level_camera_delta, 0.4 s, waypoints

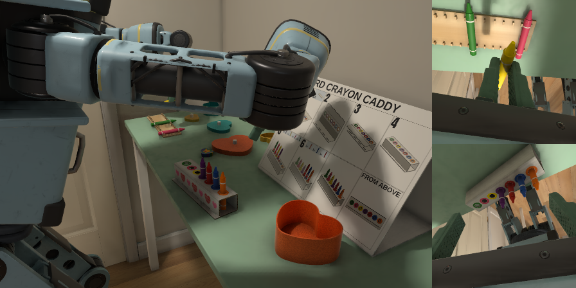R 73 307 772, -47 88 -5, 11 1 -99, 110. L -172 378 1223, -23 96 -17, 32 -9 -94, 13. Base. Camera 500, -1 42 91, 100 2 0

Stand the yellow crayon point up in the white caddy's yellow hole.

R500500500 L553473390494524453496 B500500500
